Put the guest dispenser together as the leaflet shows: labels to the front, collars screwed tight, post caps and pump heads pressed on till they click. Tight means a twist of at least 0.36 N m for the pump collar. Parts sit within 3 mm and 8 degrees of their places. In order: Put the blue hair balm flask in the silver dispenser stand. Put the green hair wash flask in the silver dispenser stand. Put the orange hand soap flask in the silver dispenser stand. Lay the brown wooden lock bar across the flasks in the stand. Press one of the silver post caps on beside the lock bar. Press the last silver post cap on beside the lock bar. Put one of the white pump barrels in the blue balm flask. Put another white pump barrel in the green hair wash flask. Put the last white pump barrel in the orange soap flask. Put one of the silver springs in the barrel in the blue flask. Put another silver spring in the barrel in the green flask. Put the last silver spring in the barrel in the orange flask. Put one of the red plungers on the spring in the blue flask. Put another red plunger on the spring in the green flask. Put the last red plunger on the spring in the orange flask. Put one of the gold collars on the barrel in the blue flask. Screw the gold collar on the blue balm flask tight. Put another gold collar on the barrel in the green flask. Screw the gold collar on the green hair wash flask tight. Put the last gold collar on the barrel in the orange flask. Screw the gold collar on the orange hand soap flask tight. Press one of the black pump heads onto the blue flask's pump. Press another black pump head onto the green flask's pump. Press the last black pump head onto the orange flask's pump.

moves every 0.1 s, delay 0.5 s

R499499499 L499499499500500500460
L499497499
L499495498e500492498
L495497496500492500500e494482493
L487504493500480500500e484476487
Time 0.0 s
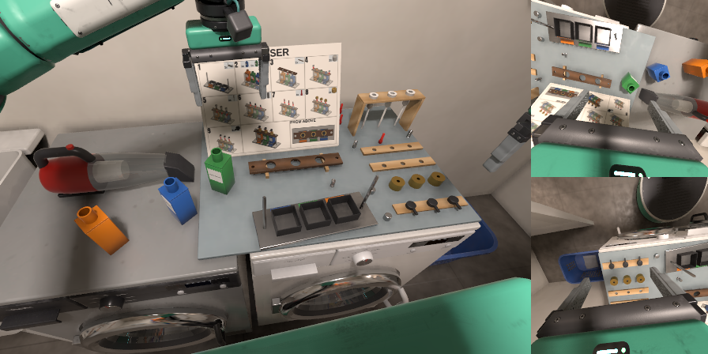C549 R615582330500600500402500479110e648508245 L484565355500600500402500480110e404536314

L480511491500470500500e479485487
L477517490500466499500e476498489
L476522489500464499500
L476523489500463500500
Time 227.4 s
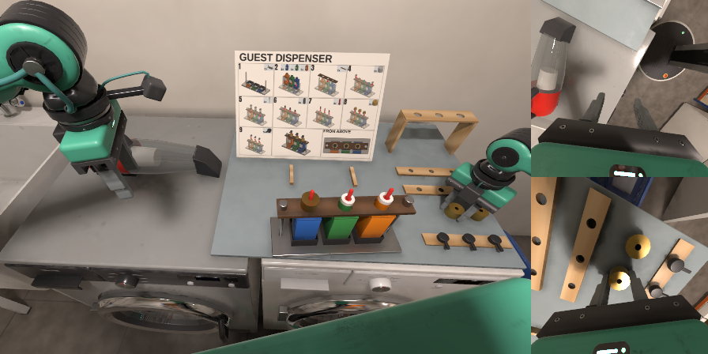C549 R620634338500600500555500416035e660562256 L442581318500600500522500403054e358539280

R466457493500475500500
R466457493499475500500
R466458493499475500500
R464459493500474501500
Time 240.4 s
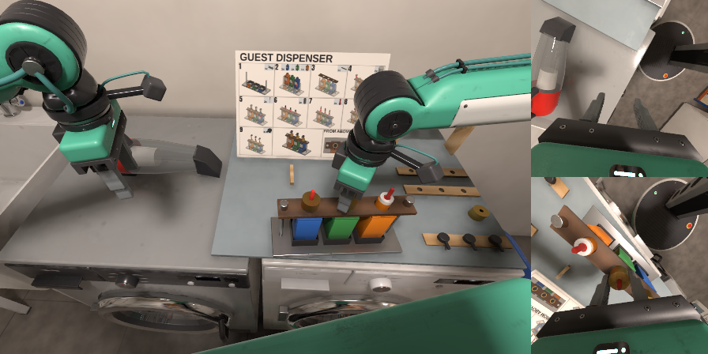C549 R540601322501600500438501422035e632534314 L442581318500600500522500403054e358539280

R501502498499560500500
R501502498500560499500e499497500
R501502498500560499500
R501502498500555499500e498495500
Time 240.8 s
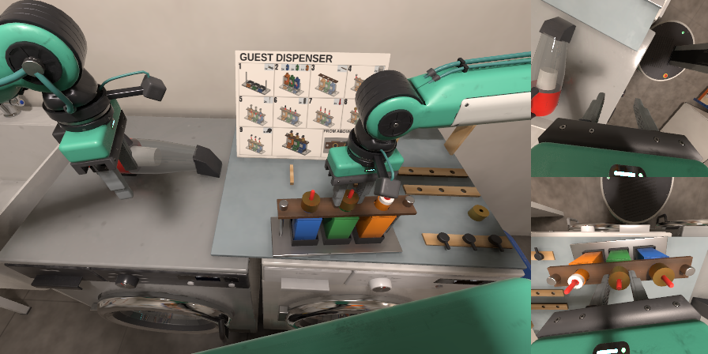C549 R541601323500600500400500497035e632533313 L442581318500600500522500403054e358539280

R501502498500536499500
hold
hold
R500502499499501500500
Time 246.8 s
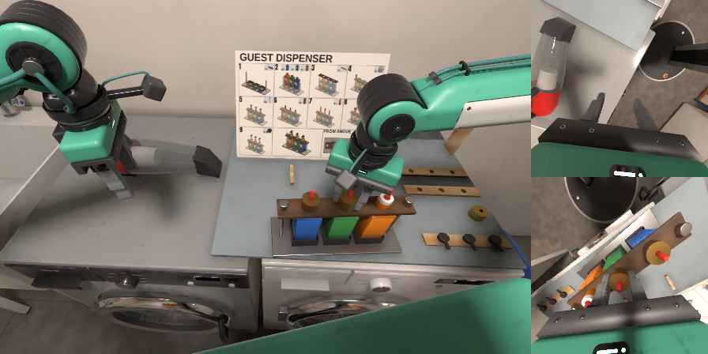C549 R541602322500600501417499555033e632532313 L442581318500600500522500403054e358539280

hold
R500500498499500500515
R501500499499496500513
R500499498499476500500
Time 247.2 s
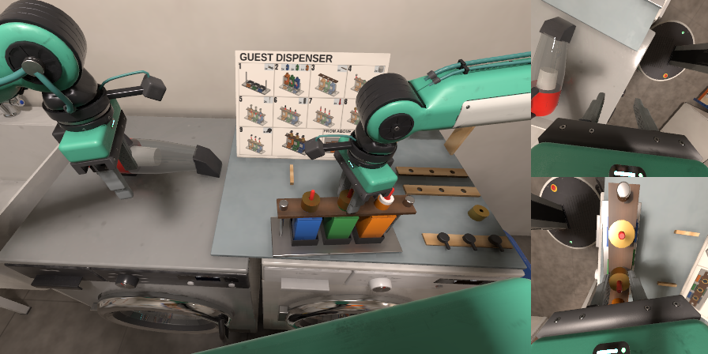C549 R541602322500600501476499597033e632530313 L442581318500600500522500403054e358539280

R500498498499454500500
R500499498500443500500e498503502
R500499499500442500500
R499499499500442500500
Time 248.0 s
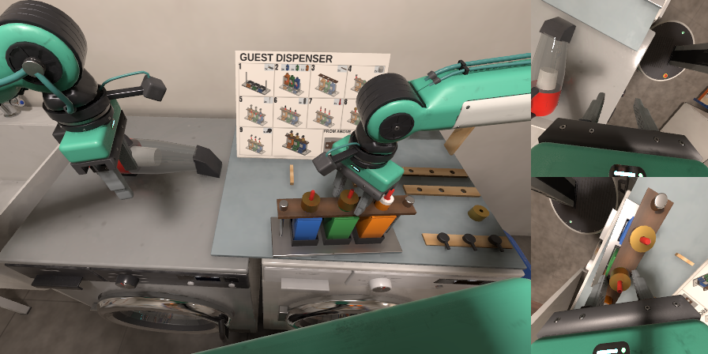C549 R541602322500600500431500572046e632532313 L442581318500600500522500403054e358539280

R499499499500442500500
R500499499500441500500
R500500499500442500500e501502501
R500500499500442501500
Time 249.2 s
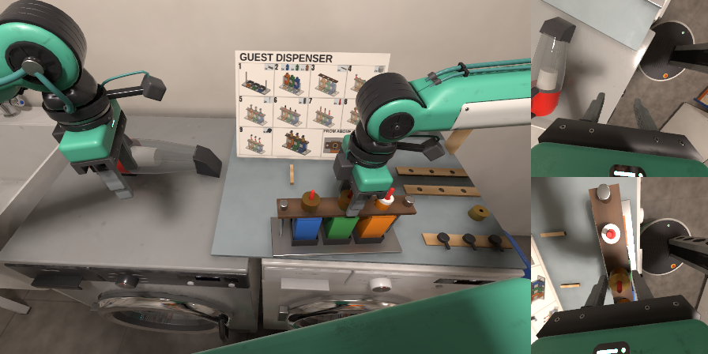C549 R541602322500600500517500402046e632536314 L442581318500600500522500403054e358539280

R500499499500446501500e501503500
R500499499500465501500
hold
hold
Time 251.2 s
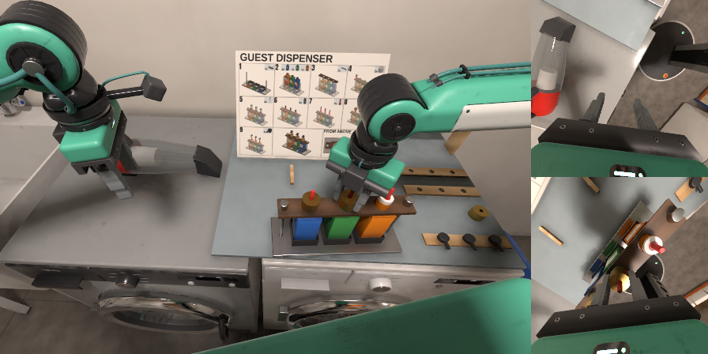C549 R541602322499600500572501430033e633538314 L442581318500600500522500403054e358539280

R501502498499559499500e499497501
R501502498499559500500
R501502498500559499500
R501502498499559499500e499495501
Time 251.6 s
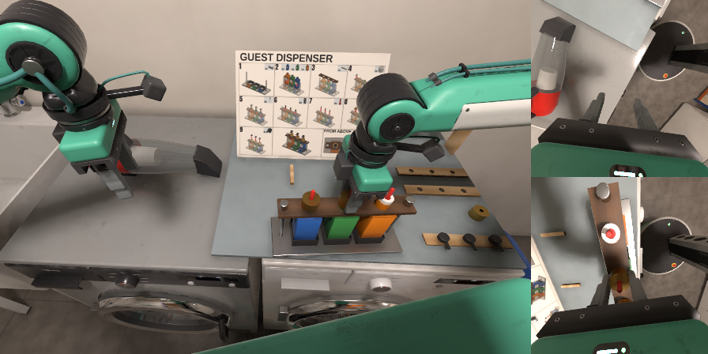C549 R541602322500600501495501400033e633536314 L442581318500600500522500403054e358539280

R501502498499558499500
R501502498500558499500
R501502498500559499500e499496501
R501502498499559499500
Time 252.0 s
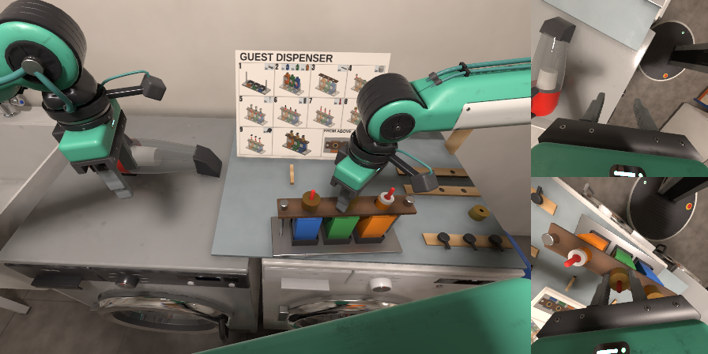C549 R541602322500600501421500438033e633535313 L442581318500600500522500403054e358539280

R500502498499559499500
R500502498499559499500e497496502
R501502498499559499500
R500502498500546499500
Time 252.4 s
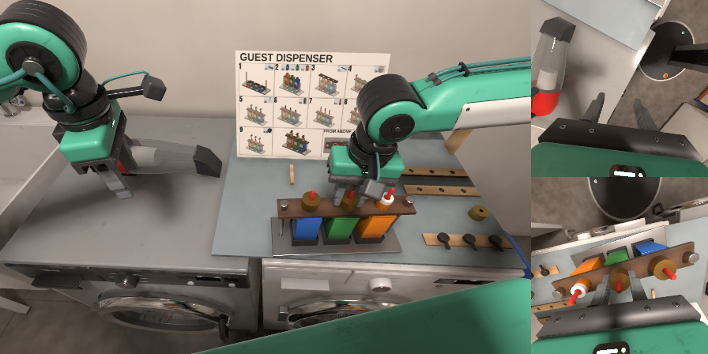C549 R541602322500600501402500518033e633534313 L442581318500600500522500403054e358539280

R500501498499523499500
R500501498499507500500
hold
hold
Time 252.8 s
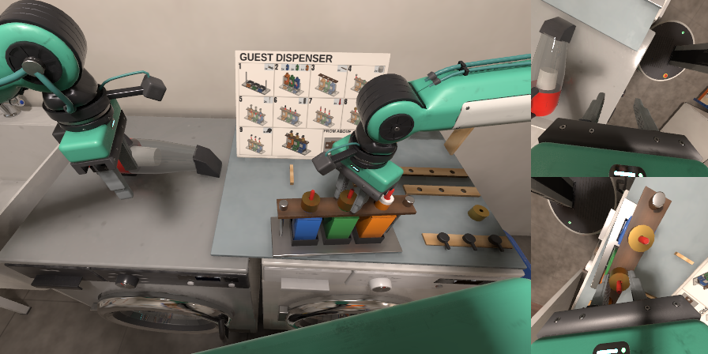C549 R541602322500600501449499586033e632532313 L442581318500600500522500403054e358539280

hold
R500500499499500500514
R501500499499496500513
R501499499500476500500e500499500
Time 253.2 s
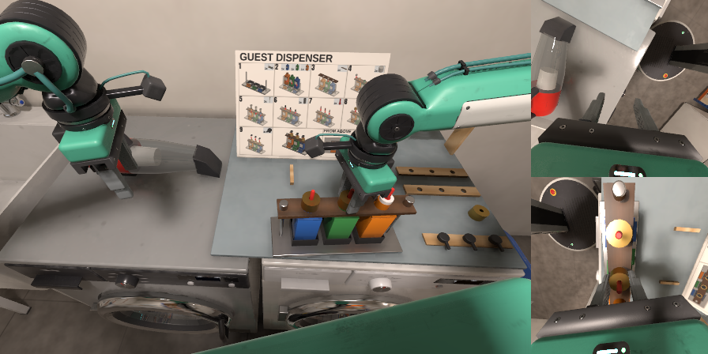C549 R541602322500600501478499598033e632531313 L442581318500600500522500403054e358539280

R500498498500455500500
R499498498500444500500
R499499499500442500500e498505503
R500500499500442500500
R500500499500442500500e499502502
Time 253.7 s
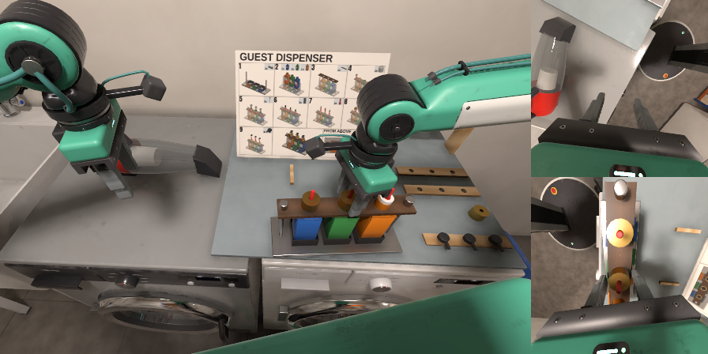C549 R541602322500600500473500596046e632532313 L442581318500600500522500403054e358539280

R500499499499443500500
R500499499500443500500
R500500498500442501500e500504500
R500499498500442501500
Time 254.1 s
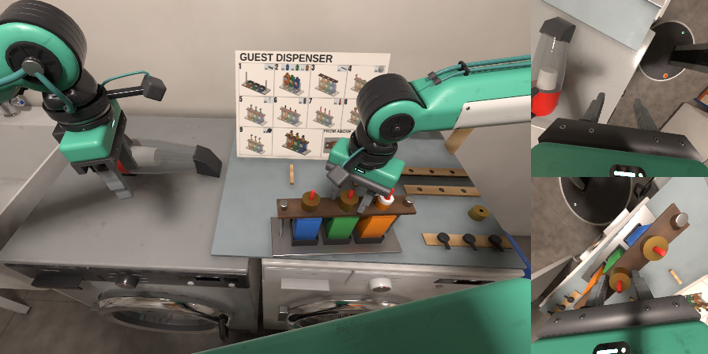C549 R541602322500600501412500547046e632533313 L442581318500600500522500403054e358539280

R500499499500442500500
R500499499500442500500e499503502
R500500499500442500500
R500499499500443500500
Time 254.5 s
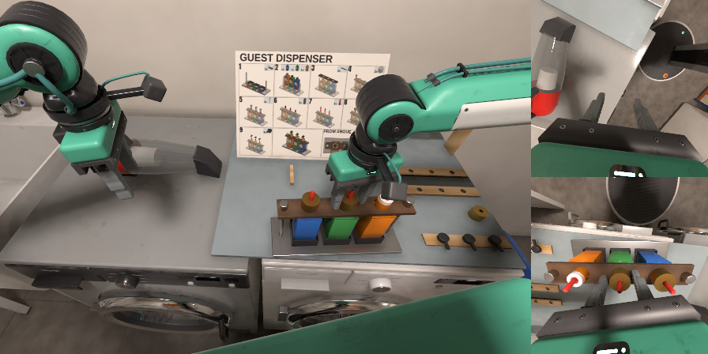C549 R541602322500600500406500466046e632535313 L442581318500600500522500403054e358539280

R500499499500442500500e499502502
R500499499500442501500
R499499499500442501500
R500500499500443500500e499503502
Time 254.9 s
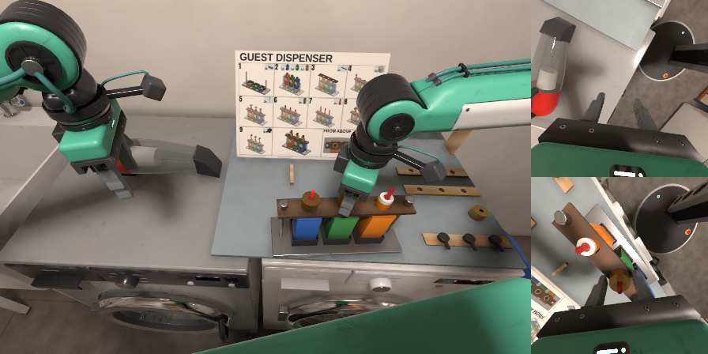C549 R541602322500600500463500407046e633536313 L442581318500600500522500403054e358539279

R500500499500443500500
R500499499500442500500
R500499499500442501500e500501500
R500499499500443501500
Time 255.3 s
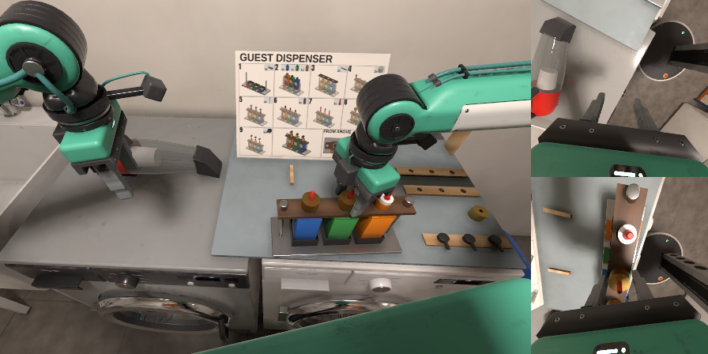C549 R541602322500600500546500411046e633537314 L442581318500600500522500403054e358539280

R500499499500443501500
R500499499500442500500
R500500499500442500500e499502502
R499500499500446501500
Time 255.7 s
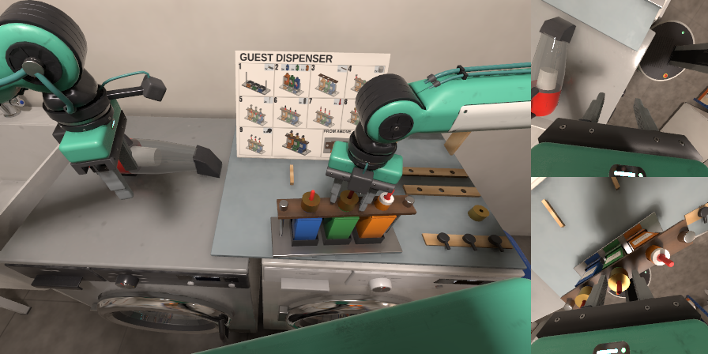C549 R541602322501600500597499475046e633539314 L442581318500600500522500403054e358539280

R499499498500466501500
R500499498500487500500
hold
hold
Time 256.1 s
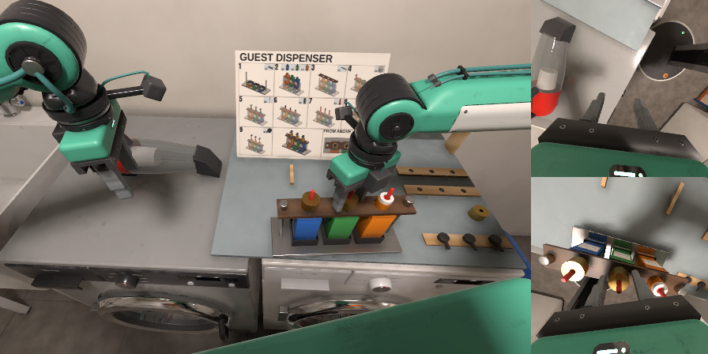C549 R541602322501600500583499555046e633540314 L442581318500600500522500403054e358539280

R500499499500500500460
R500499499500500500460
R500499499500500500462
hold
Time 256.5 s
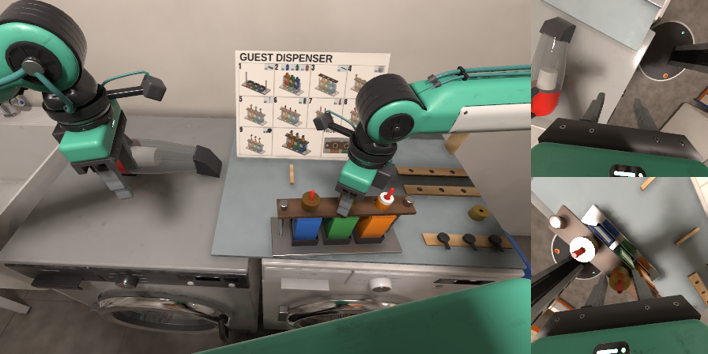C549 R541602322501600500554500584046e633541314 L442581318500600500522500403054e358539280

R500500499501504500500
R500501499501524500500e500498500
R500502499500546500500
R500503499500558499500
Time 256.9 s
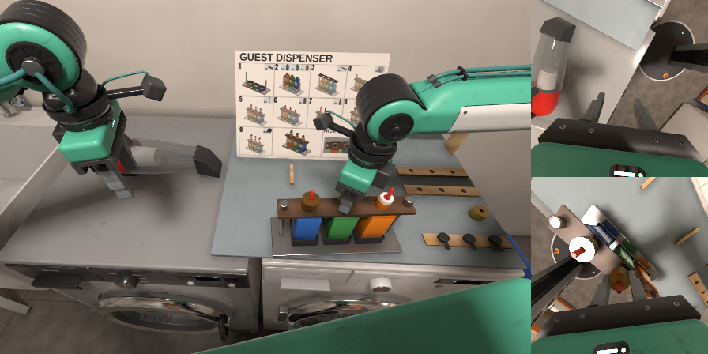C549 R541602322501600500554500584033e633541314 L442581318500600500522500403054e358539280

R501503499501560499500e498497501
R501502499501560499500
R501502499500560499500
R501502499500560499500e499497501
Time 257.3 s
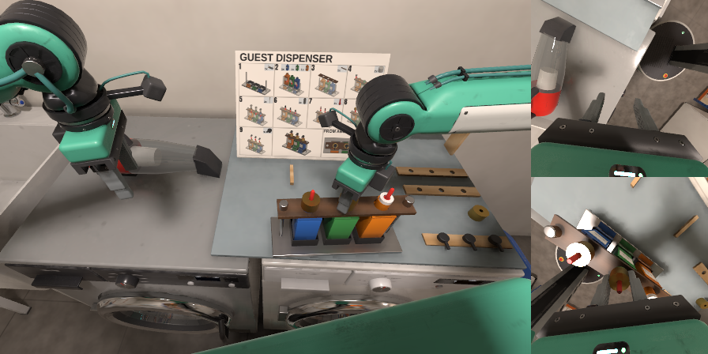C549 R541602322500600500572500570033e633541314 L442581318500600500522500403054e358539280

R501502499500560499500
R502502499500560498500
R502502498499560498500e498496502
R502502498499561499500
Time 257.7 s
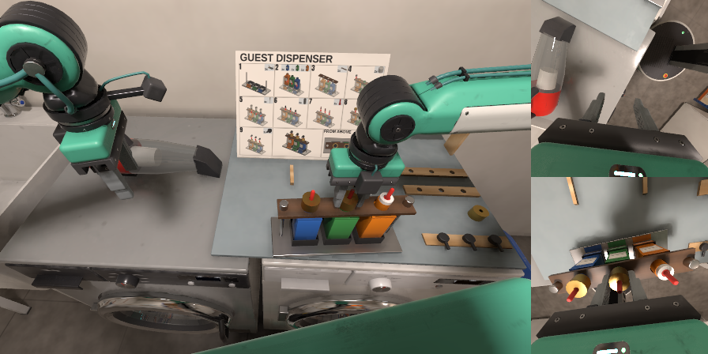C549 R541602322499600501600501491033e634540314 L442581318500600500522500403054e358539280

R501502498499560499500
R501502498499560499500e497497502
R501502498499560499500
R501502498499561499500e498496501
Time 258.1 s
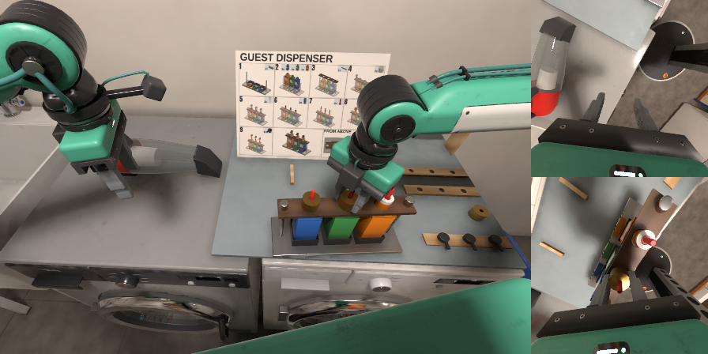C549 R541602322500600501557501418033e634539314 L442581318500600500522500403054e358539280

R501502498499561499500
R501502498499560499500
R501502498499560500500e497498501
R501502498499560500500
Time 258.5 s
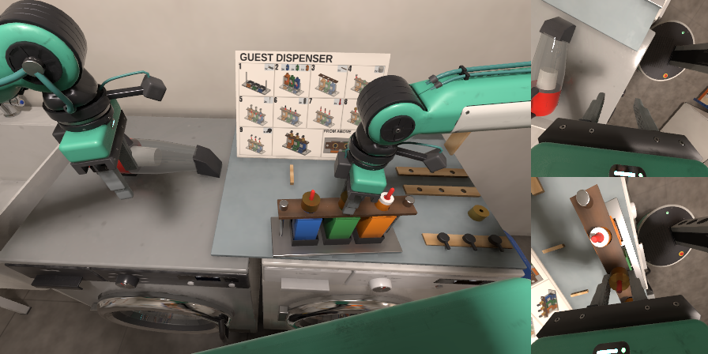C549 R541602322500600501475501403033e633537314 L442581318500600500522500403054e358539280

R501502497499556499500e498496501
R500502497499536499500
R500502497499515500500
R501502497
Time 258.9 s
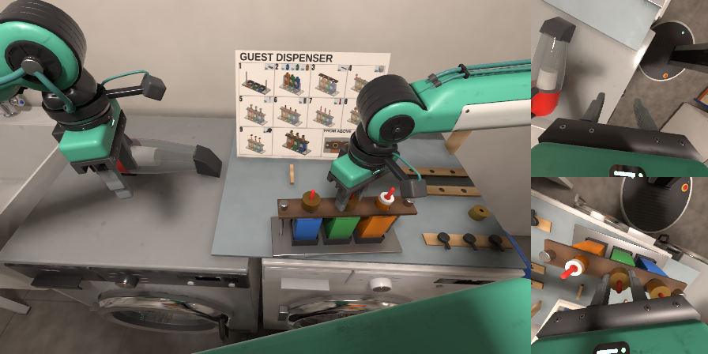C549 R541602322500600501410500457033e633536313 L442581318500600500522500403054e358539280

hold
hold
R501502497499504499500
R501502497499506499500
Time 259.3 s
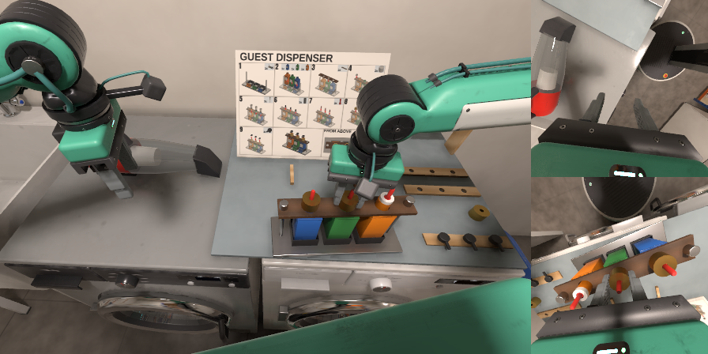C549 R541602322500600501402500518033e633534313 L442581318500600500522500403054e358539279

R501502497499506499500
hold
hold
R501502497499502500517
hold
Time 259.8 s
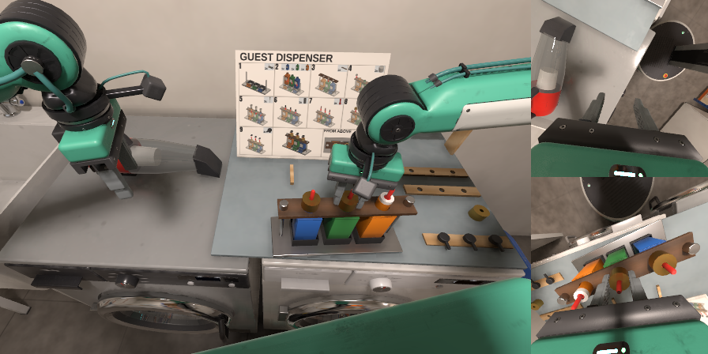C549 R541602322500600501402500521033e633534313 L442581318500600500522500403054e358539280

hold
hold
hold
R500497500
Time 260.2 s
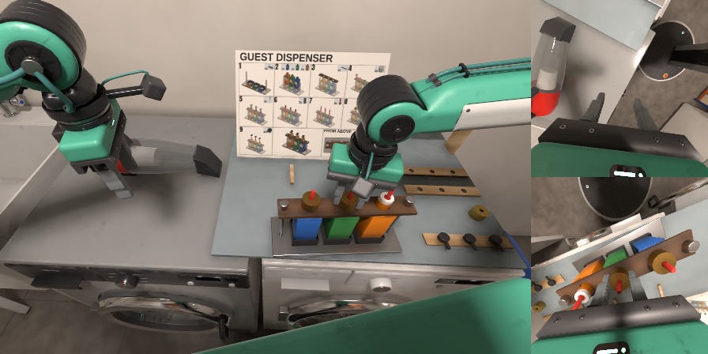C549 R541602322500600501403500523033e633534313 L442581318500600500522500403054e358539279

R500491500
R502476501
R506463501500499500500
R515462501500494500500e513492481
R525469502500487500500
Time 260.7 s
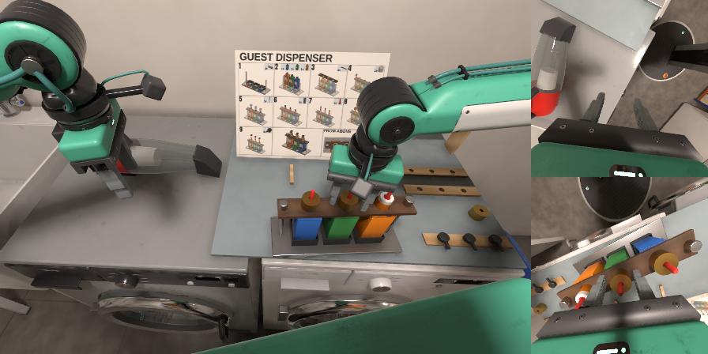C549 R541603322500600500403500525050e633534313 L442581318500600500522500403054e358539280

R533480504500476500500
R537490505500467500500
R543497506500463500500
R549500506501462500500
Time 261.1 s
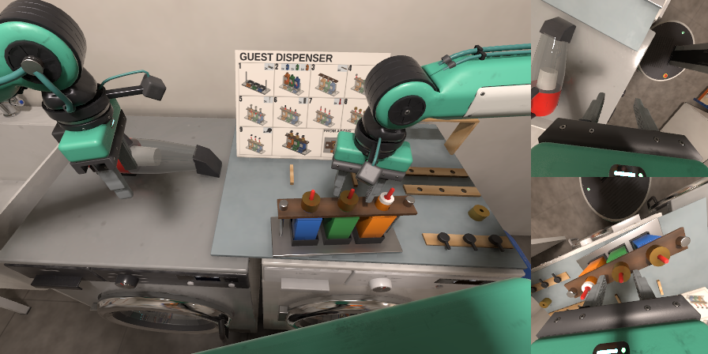C549 R542594322500600500403500524050e634532310 L442581318500600500522500403054e358539279

R552502506501462500500
R552505506501462499500
R551509506500463499500
R551513506500463499500
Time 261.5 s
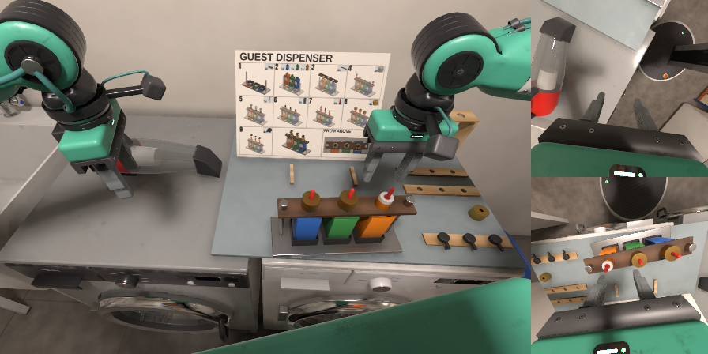C549 R555585324500600500400500492050e644536298 L442581318500600500522500403054e358539280

R549518506500464500500
R548522506501466499500
R546525506501468499500e503520471
R545528505501468499500
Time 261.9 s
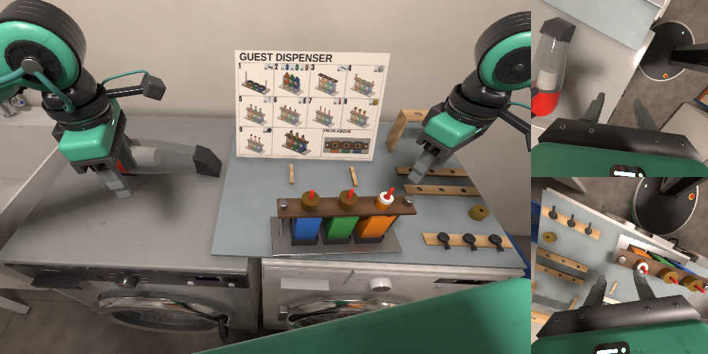C549 R576586328499600501419500441050e654549280 L442581318500600500522500403054e358539280

R542531505501469499500
R542533504500470499500
R542532505501470499500
R541532505501470499500e500506484
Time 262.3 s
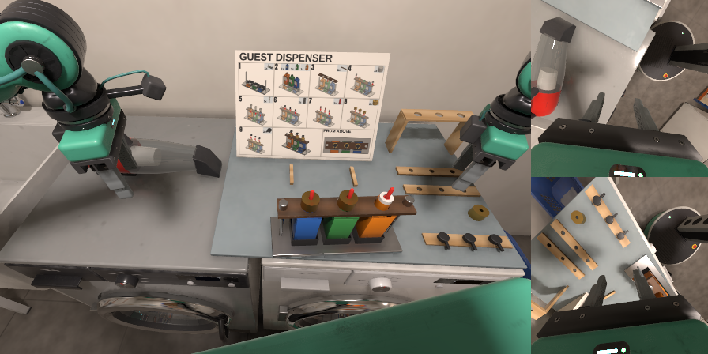C549 R597593331499600500459499409050e659559264 L442581318500600500522500403054e358539280

R541532505501471499500e499507489
R538530505501473499500
R527526503501481499500
R514521501501489499500
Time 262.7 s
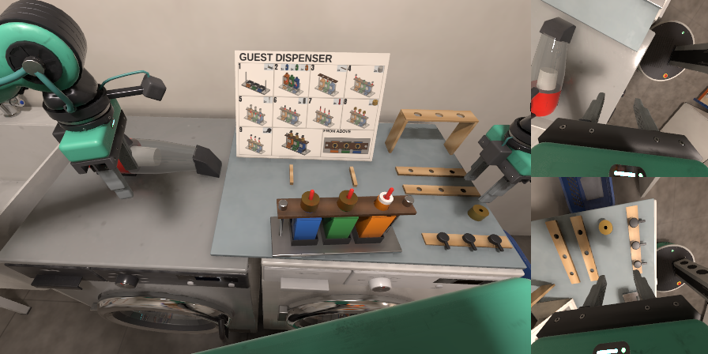C549 R616606333499600499503499400050e660566252 L442581318500600500522500403054e358539280

R504513500
R501505500
hold
R499499499500500500500
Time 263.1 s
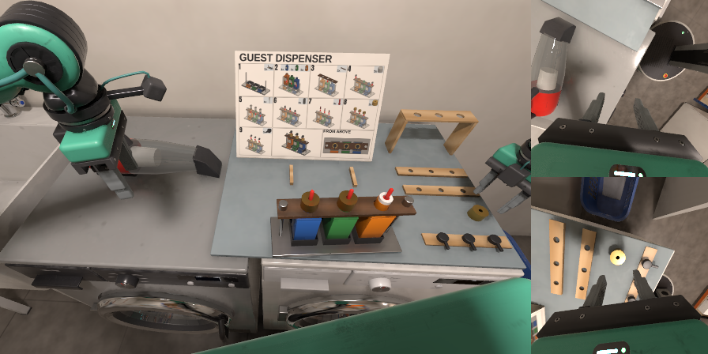C549 R633620336500600500544500410050e659569247 L442581318500600500522500403054e358539280

hold
hold
hold
hold
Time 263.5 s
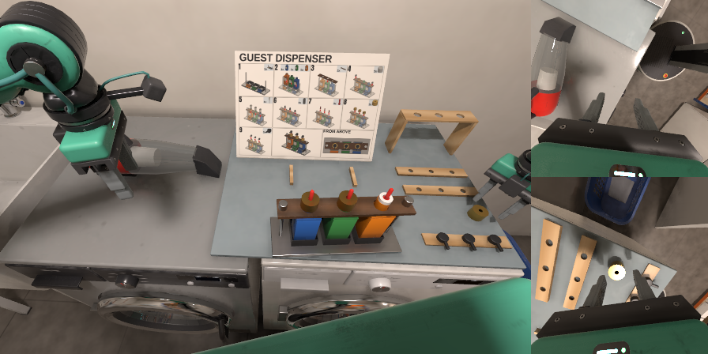C549 R637626337500600500552500415050e659568246 L442581318500600500522500403054e358539280

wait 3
R497505501
R496512502
R496518501
R498521500e500500506
R499515499
R499507499
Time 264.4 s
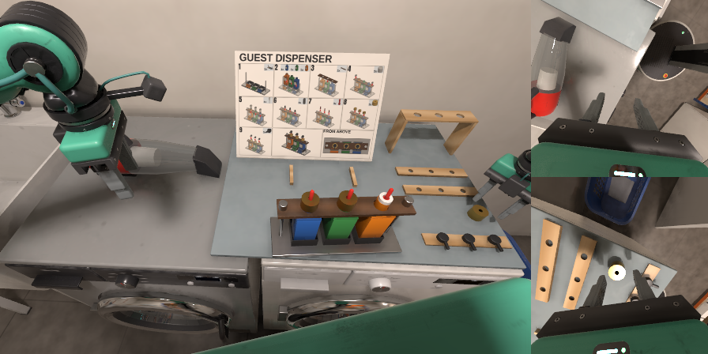C549 R636627337500600500552500415050e659568246 L442581318500600500522500403054e358539280

hold
hold
hold
R499499499500500500474
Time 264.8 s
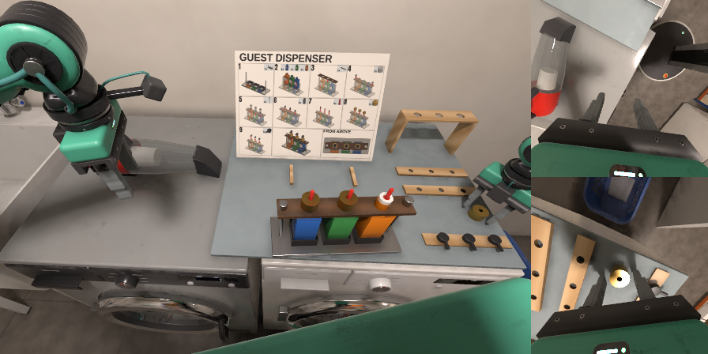C549 R635635338500600500552500415050e660567248 L442581318500600500522500403054e358539280

hold
hold
R500498499
R500496499
R499494499
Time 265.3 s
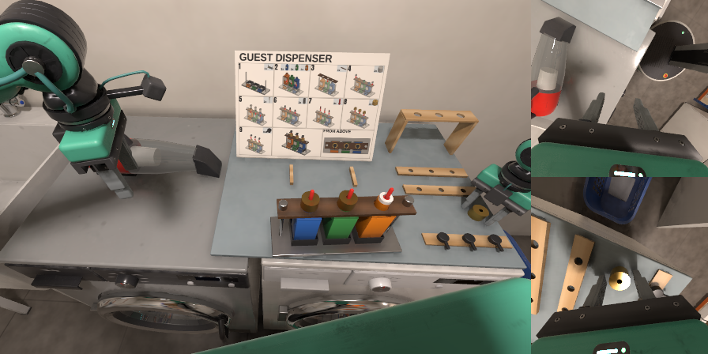C549 R635636338500600500552500415050e660567248 L442581318500600500522500403054e358539280

R493485498500496500500
R483472496500489500500
R474462495500482500500
R469458494500479500500e500499506
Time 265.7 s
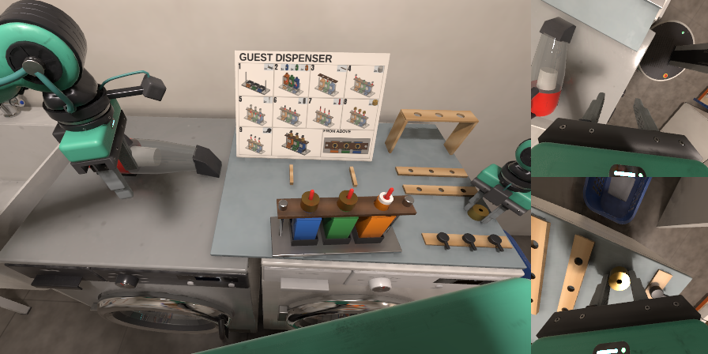C549 R635636338500600500552500415035e660567248 L442581318500600500522500403054e358539280

R466457493500478501500e500501508
R466457493500477501500
R466457493500477500500
R466457493499477500500
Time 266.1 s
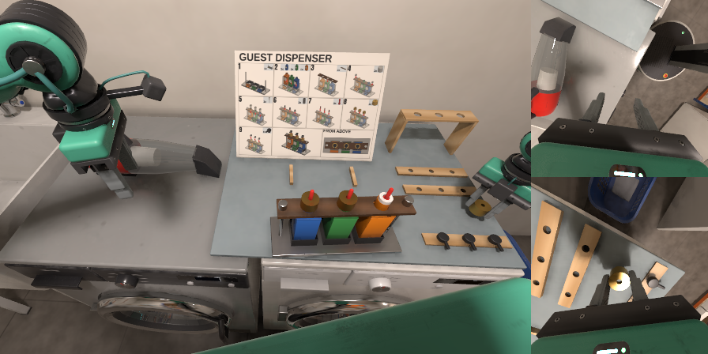C549 R631628337500600500561500421035e659567248 L442581318499600500522500403054e357539280

R465459493499476501500
R463461493500475501500
R459465492500473500500
R455470491500470500500
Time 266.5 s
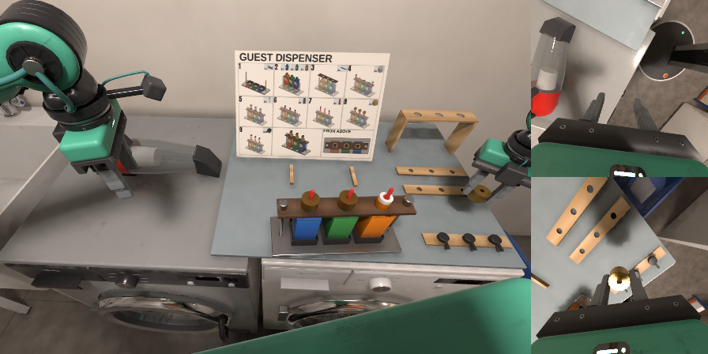C549 R617610334500600501583500445035e660567250 L442581318499600500522500403054e358539280

R451477490500467501500
R449484489500466501500
R448491489499465501500
R447496489499464501500e485471541
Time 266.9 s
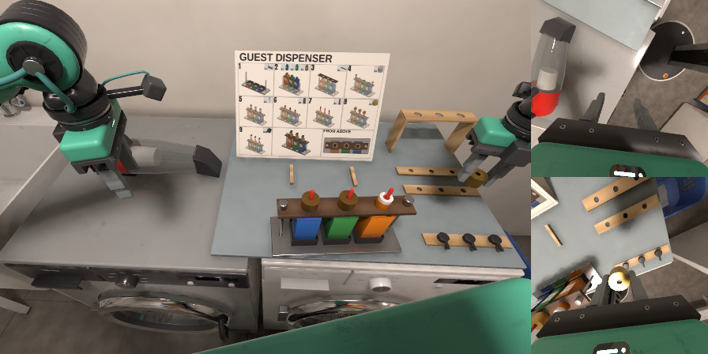C549 R603593331500600501597500478035e659562259 L442581318499600500522500403054e358539280

R448500489500465501500
R451502490501467501500
R463509492500475501500
R481516495500488501500
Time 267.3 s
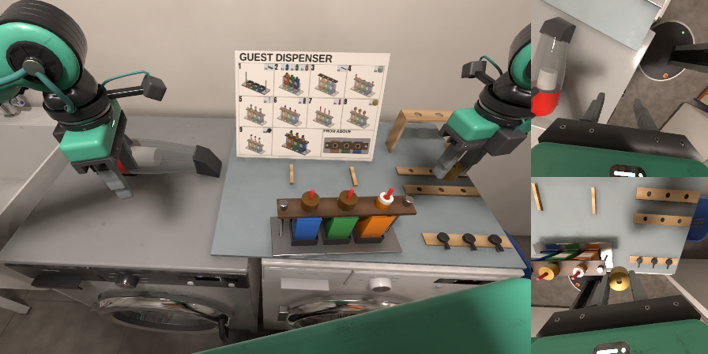C549 R582585327500600501597499526035e657554273 L442581318499600500522500403054e358539280

R496518498
R501515498500500501500
R501510499
R499506499
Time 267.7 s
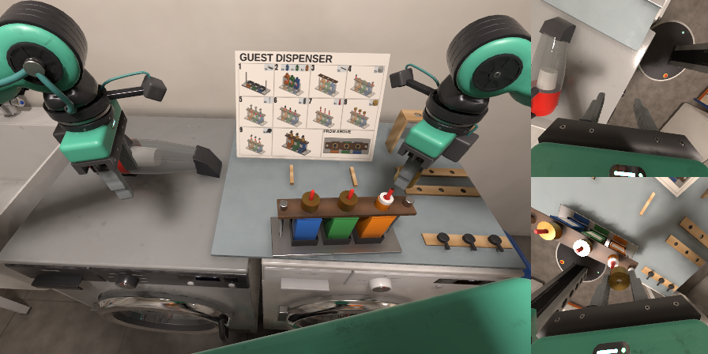C549 R562586323501600501572499569035e650543290 L442581318500600500522500403054e358539280

hold
hold
R500499499
hold
